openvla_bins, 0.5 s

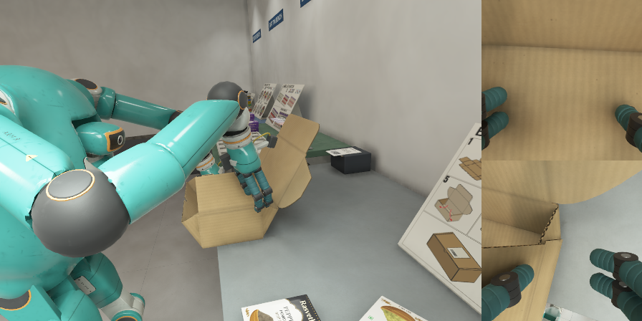R 31 82 623, 25 82 52, 45 38 -81, 47, tips 0 -33 145, 12 32 147, -12 32 147. L -34 136 852, 45 82 35, 16 31 -94, 92, tips 0 55 146, 12 -54 147, -12 -54 146. Base. Camera 1197, -9 -95 -29

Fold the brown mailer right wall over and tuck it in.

132 138 73 128 128 128 99 128 128 128 128 128 128 128 128 128 128 128 128 128 128 128 183 128 129 128 128 128 128 128 128 128 128 128 128
